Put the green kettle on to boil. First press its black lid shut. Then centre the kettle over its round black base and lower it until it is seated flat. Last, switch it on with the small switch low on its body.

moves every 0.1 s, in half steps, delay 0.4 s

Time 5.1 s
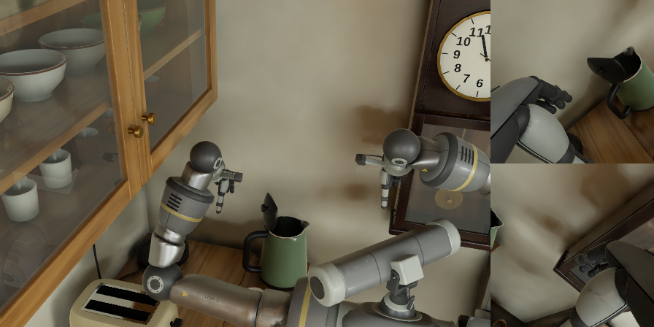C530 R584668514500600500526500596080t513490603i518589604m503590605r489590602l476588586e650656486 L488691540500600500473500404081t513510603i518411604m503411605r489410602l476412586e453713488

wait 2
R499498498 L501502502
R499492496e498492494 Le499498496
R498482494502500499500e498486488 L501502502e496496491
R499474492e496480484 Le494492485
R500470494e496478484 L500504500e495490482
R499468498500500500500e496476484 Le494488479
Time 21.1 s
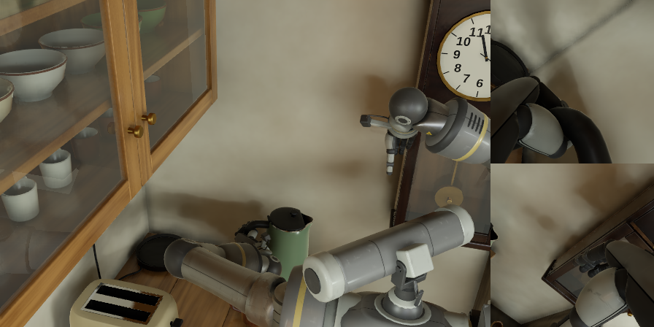C530 R584646515500600500526500597080t513490603i518589604m503590605r489590602l476588586e646639475 L505743586524490597595484475000t507463601i516469600m502458606r489463601l477441592e465706499

hold
L501494497
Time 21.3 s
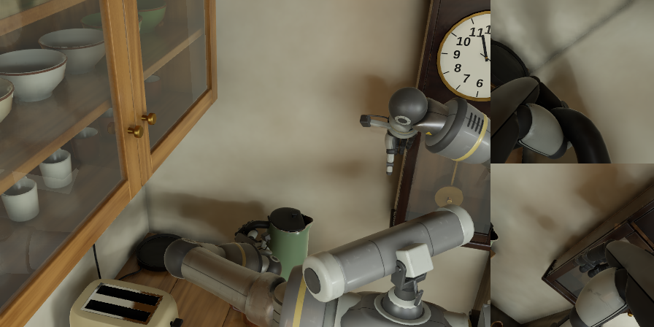C530 R583646515500600500526500597080t513490603i518589604m503590605r489590602l476588586e646639475 L505743586524490597595485475000t507463601i517469601m502458606r489462602l477440592e465706499

Lr501503499
hold
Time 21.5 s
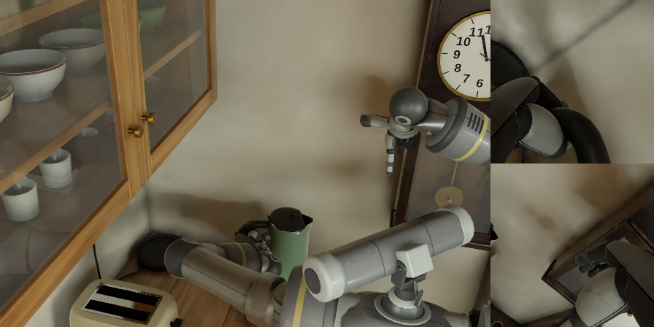C530 R583646515500600500526500597080t513490603i518589604m503590605r489590602l476588586e646639475 L505743586524490597595485474000t507463601i517469601m502458606r489462602l477440592e465706499

hold
L482492498498492490500
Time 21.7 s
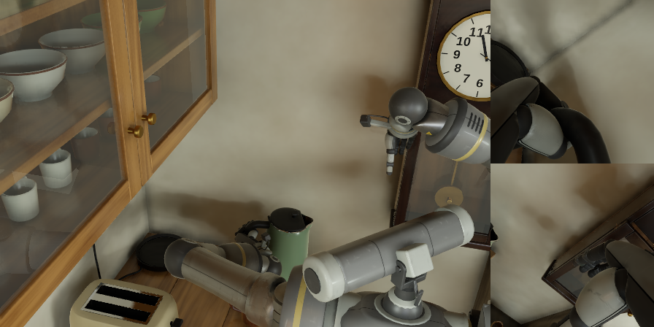C530 R583646515500600500526500597080t513490603i518589604m503590605r489590602l476588586e646639475 L505743586524490597595485474000t507463601i517469601m502458606r489463601l477440592e465706499

L461490498498484488500l499505500
L436486501498476488500t510470483
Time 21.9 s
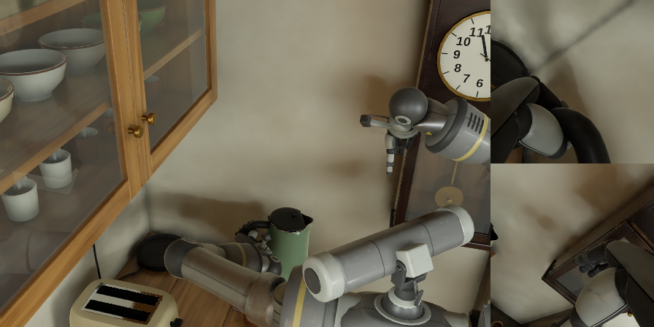C530 R583646515500600500526500597080t513490603i518589604m503590605r489590602l476588586e646639475 L505743586524490597595485474000t507463601i517469601m502458606r489463602l477440592e465706499

L422484502498470484500
L410484500499466479500
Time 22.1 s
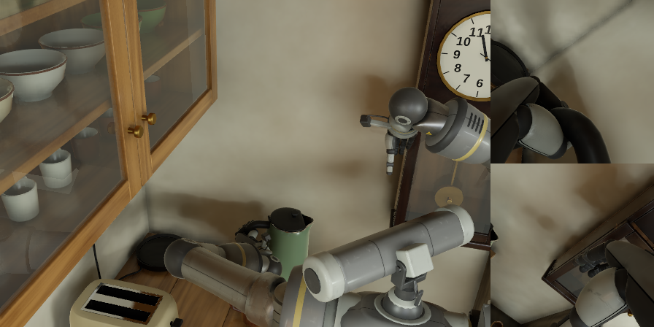C530 R583646515500600500526500597080t513490603i518589604m503590605r489590602l476588586e646639475 L504743586522490597596484476000t507463601i517469601m502458606r489463602l477440592e465706498

L408484499497464482500
L409486498499462485500
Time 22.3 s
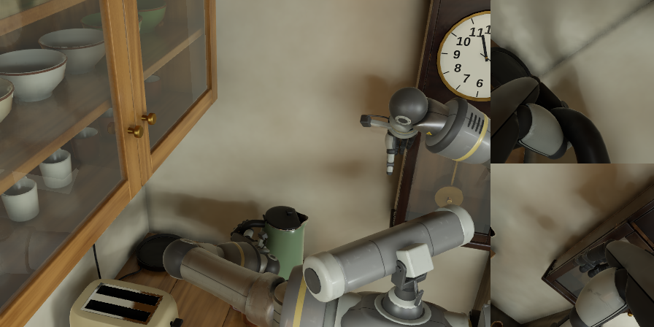C530 R583646515500600500526500597080t513490603i518589604m503590605r489590602l476588586e646639475 L497742586514490599597483485000t507463601i517469601m502458606r489463602l477441592e464705497

L413488497499462487500l498505500
L418492497500462489500t511470483i499507496
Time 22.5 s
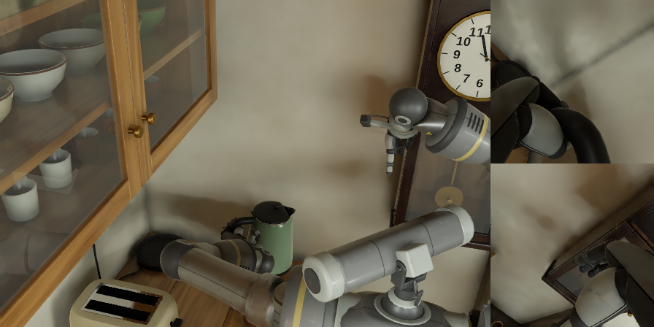C530 R583646515500600500526500597080t513490603i518589604m503590605r489590602l476588586e646639475 L487741586501490599598479497000t507463601i517469601m502458606r489463602l477441592e462705496

L419492496502462489500e505496509
L423494495503462490500l499505500e509496512
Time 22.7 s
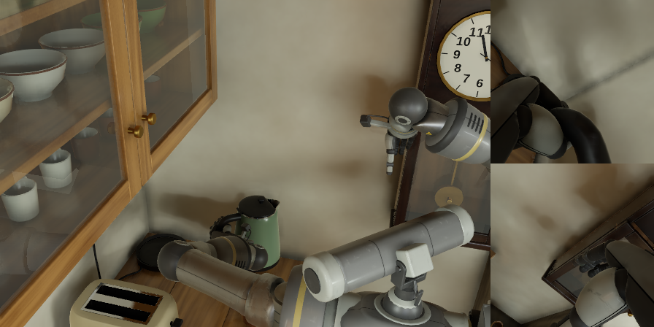C530 R583646515500600500526500597080t513490603i518589604m503590605r489590602l476588586e646639475 L476740586487491599597477511000t506463601i517469601m502458606r489463602l477440592e461704495

L424494492503462490500e509500514
L426498490503462490500i499508495e513504517
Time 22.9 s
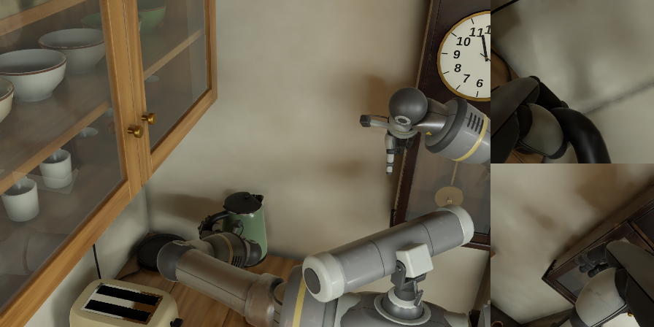C530 R583646515500600500526500597080t513490603i518589604m503590605r489590602l476588586e646639475 L467740586473491596594476524000t507463601i517469601m502458606r489463602l476441592e462705495

L428498491503464492500e513506518
L429498493503464492500
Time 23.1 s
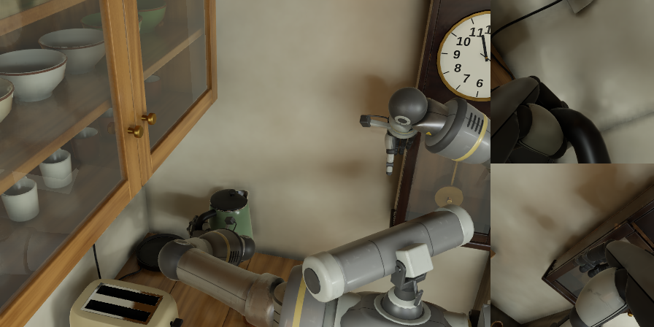C530 R583646515500600500526500597080t513490603i518589604m503590605r489590602l476588586e646639475 L458739586460491591589476537000t507463601i517468601m502458606r489463602l476441592e463704496

L430500490505462492500i499506496
L431498492505462492500
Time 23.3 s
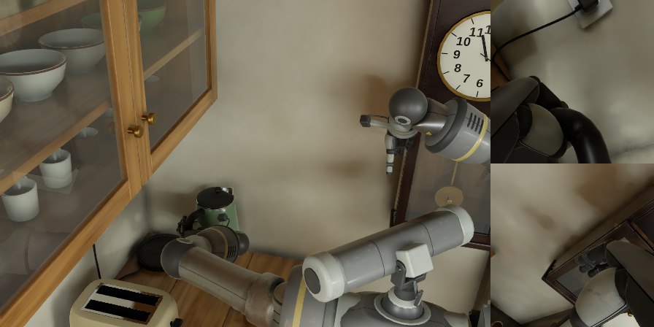C530 R583646515500600500526500597080t513490603i518589604m503590605r489590602l476588586e646639475 L449740584447492584583476550000t507463601i517469601m502458606r489463602l476441592e464705498

L433498491506462493500
L437500492506466493500i500504497
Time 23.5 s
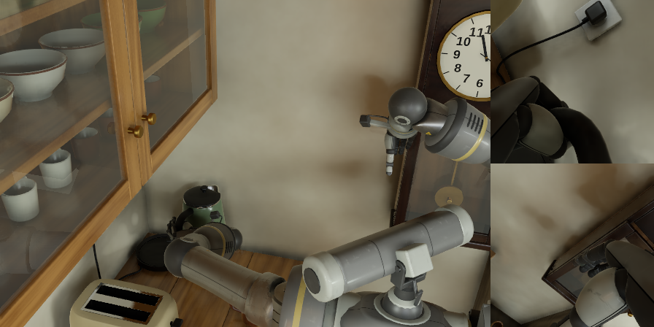C530 R583646515500600500526500597080t513490603i518589604m503590605r489590602l476588586e646639475 L441741584436492576576476561000t507463601i516470600m502458606r489463602l476441592e466706500

L446502493506470493500t510471484i500504498
L461504493507478495500
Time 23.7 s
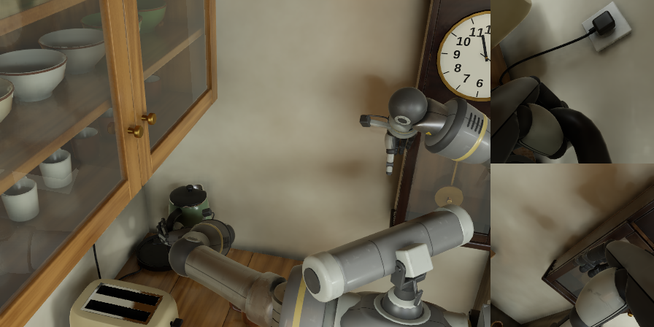C530 R583646515500600500526500597080t513490603i518589604m503590605r489590602l476588586e646639475 L433741583426492566566476571000t507463601i516470600m502458606r489463602l476441592e469708503

L476508494509486495500
Li499506496
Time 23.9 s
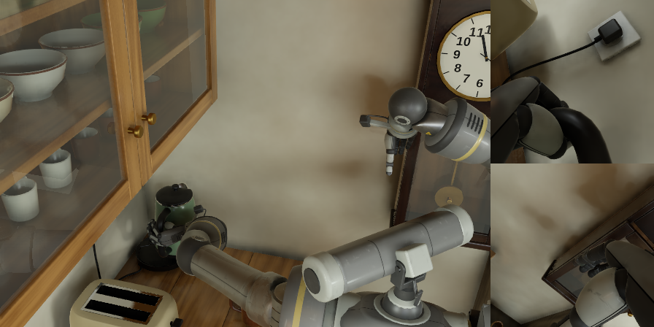C530 R583646515500600500526500597080t513490603i518589604m503590605r489590602l476588586e646639475 L425742582418492556556476579000t507463601i516470600m502458606r489463602l476441592e474710507

L497496499
L499492498
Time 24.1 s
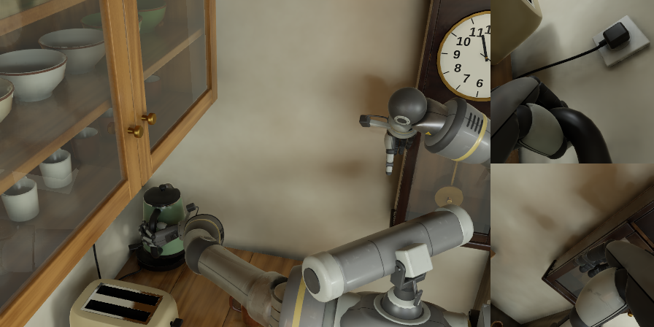C530 R583646515500600500526500597080t513490603i518589604m503590605r489590602l476588586e646639475 L420743581413493548549477584000t507463601i516469600m502458606r489463602l476441592e479713510

L499492498512500498500i500503498
L499492498i500503499
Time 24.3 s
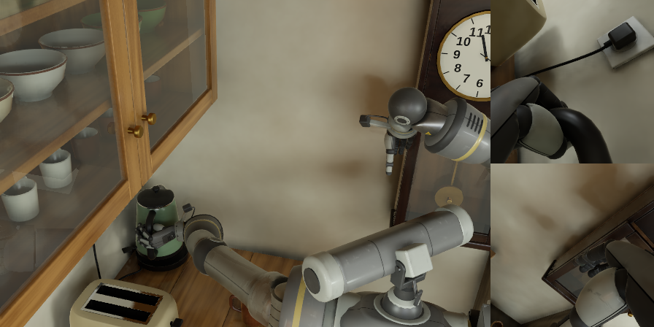C530 R583646515500600500526500597080t513490603i518589604m503590605r489590602l476588586e646639475 L419745580411493546546476586000t507463601i516470600m502458606r489463602l476441592e481715511

L500494500514500497500
Li499505497
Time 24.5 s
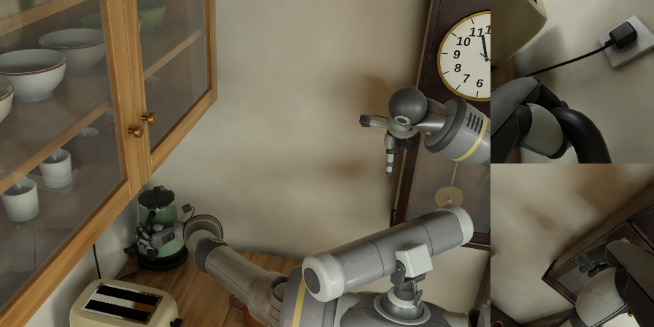C530 R583646515500600500526500597080t513490603i518589604m503590605r489590602l476588586e646639475 L419745580411493546546476585000t507463601i516470599m502458606r489463602l476441592e481715511

L502492499511500496500i499508495
hold
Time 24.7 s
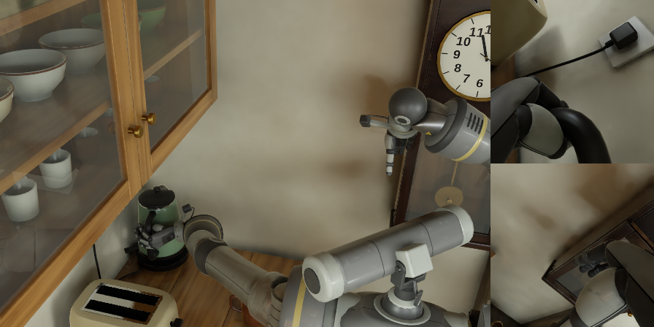C530 R583646515500600500526500597080t513490603i518589604m503590605r489590602l476588586e646639475 L419744580411492546546475585000t507463601i516469600m502458606r489463602l476441592e481715511

Li500504498
L502494499
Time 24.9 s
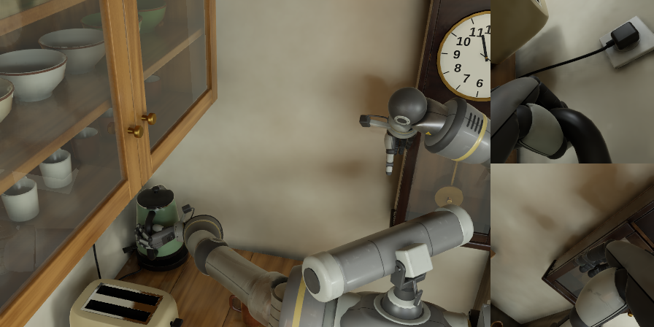C530 R583646515500600500526500597080t513490603i518589604m503590605r489590602l476588586e646639475 L419745580411491546546474585000t507463601i516468601m502458606r489463602l476441592e481715511

L503496503506500498500
L504498505503500497500i499507496
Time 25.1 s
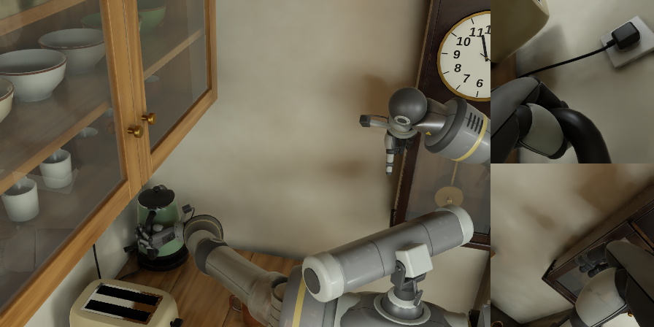C530 R583646515500600500526500597080t513490603i518589604m503590605r489590602l476588586e646639475 L419745580411492546546474585000t507463601i516470600m502458606r489463602l476441592e481715511

L505498507501500497500
L504500505503500497500
